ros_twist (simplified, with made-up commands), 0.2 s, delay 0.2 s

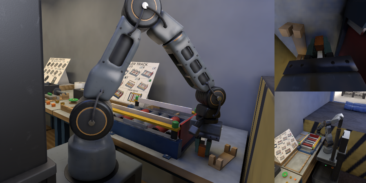R 338 -245 23, 0 0 -100, -10 100 0, 21. Base. Camera -223 -362 299, 79 59 -17, 60 -80 6

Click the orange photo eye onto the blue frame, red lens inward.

twist: {linear: {x: 0.005, y: 0.016, z: 0.206}, angular: {x: -0.01, y: 0.01, z: 0.23}}
gripper: {position: 0.000}
cmd_vel: {linear: {x: 0.000, y: 0.000}, angular: {z: 0.00}}
